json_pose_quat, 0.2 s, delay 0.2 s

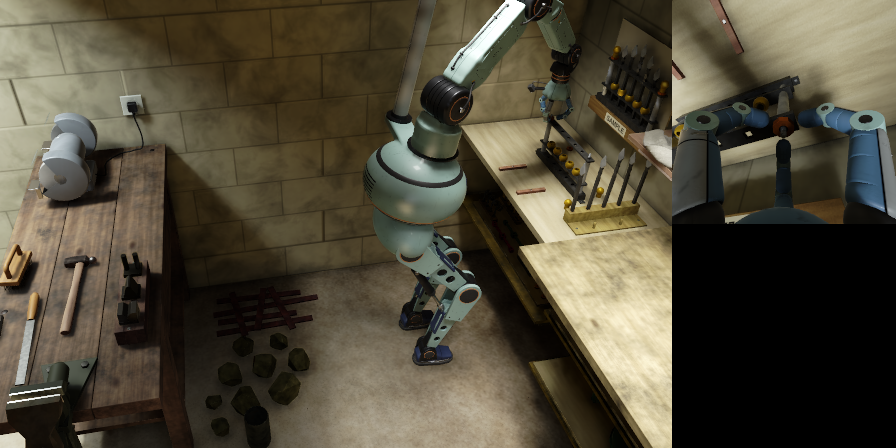R 462 206 858, 0 0 -100, 77 64 0, 36, tips 0 -26 133, 23 12 133, -23 12 132. Base. Camera -709 -1612 1963, 16 77 -62, 98 -20 0
{"arm": {"position": [0.462, 0.206, 0.858], "rotation": [0.000, 0.423, 0.906, -0.001], "gripper": 0.036, "thumb": [0.000, -0.026, 0.133], "index": [0.023, 0.012, 0.133], "middle": [-0.023, 0.012, 0.132]}, "base": [0.000, 0.000, 0.000]}

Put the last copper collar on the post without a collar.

{"arm": {"position": [0.476, 0.209, 0.894], "rotation": [0.002, 0.408, 0.913, -0.008], "index": [0.023, 0.012, 0.132]}}
